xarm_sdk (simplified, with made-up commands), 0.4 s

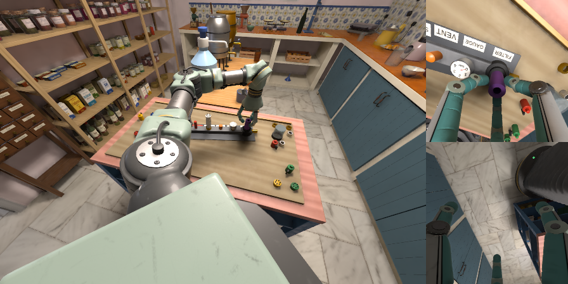R 396 -381 268, 0 0 -100, 0 100 0, 142, tips 0 -82 147, 71 41 147, -71 41 147. L 494 477 101, 0 0 -100, 95 31 0, 32, tips 0 23 147, 22 -12 146, -21 -12 147. Base. Head 61 48. Camera 63 69 571, 32 59 -74, 87 -48 0
right.set_servo_cartesian([395.8, -381.1, 267.7, 180.0, -0.1, 180.0])
right.set_gripper_position(850)
right.move_thumb(0.0, -81.8, 146.7)
right.move_index(70.7, 40.8, 146.7)
right.move_middle(-70.7, 40.8, 146.7)
left.set_servo_cartesian([494.2, 477.0, 100.9, 179.9, 0.2, 108.1])
left.set_gripper_position(190)
left.move_thumb(0.0, 22.8, 146.6)
left.move_index(21.8, -11.9, 146.4)
left.move_middle(-20.8, -11.7, 146.5)
base.move(0.0, 0.0, 0.0)
head.move(61.0, 47.9)

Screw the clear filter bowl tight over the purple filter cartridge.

left.set_servo_cartesian([495.0, 476.6, 105.8, 179.9, 0.2, 108.1])
left.set_gripper_position(230)
left.move_thumb(0.0, 30.0, 146.6)
left.move_index(26.3, -14.9, 146.5)
left.move_middle(-26.2, -15.3, 146.6)
base.move(-0.1, 0.0, 0.0)
